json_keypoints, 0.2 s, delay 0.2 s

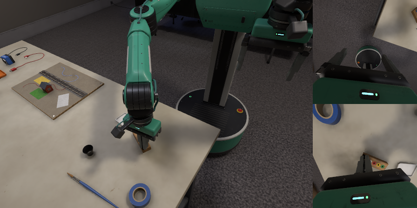R 812 -86 31, 9 0 -100, -1 -100 0, 3. L 597 189 272, 0 0 -100, 0 -100 0, 110. Camera 1082 142 557, -61 -37 -70, -47 88 -6
{"right": {"points": [800.9, -85.4, 150.4, 812.1, -74.1, 30.9, 811.9, -97.1, 30.9]}, "left": {"points": [596.8, 188.8, 391.6, 596.7, 123.8, 271.6, 596.5, 253.8, 271.5]}}

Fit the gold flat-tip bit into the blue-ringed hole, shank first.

{"right": {"points": [801.4, -85.2, 150.1, 812.7, -66.4, 30.6, 812.4, -104.4, 30.6]}, "left": {"points": [596.9, 188.7, 391.4, 596.8, 123.8, 271.4, 596.6, 253.8, 271.4]}}
